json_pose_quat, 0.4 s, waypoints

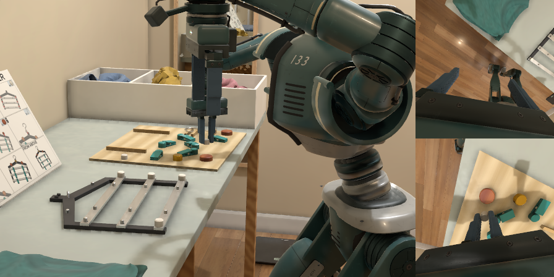R 193 -514 62, 0 -1 -100, 98 19 0, 18. L 371 330 346, 0 0 -100, 0 -100 0, 110. Base. Camera 585 1377 556, -20 -95 -25, -98 20 2
{"right": {"position": [0.193, -0.514, 0.062], "rotation": [0.001, 0.636, 0.771, -0.002], "gripper": 0.018}, "left": {"position": [0.371, 0.330, 0.346], "rotation": [0.000, 1.000, 0.000, 0.000], "gripper": 0.110}, "base": [0.000, 0.000, 0.000]}

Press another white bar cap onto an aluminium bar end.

{"right": {"position": [0.267, -0.381, 0.066], "rotation": [0.001, 0.637, 0.771, -0.003], "gripper": 0.009}}
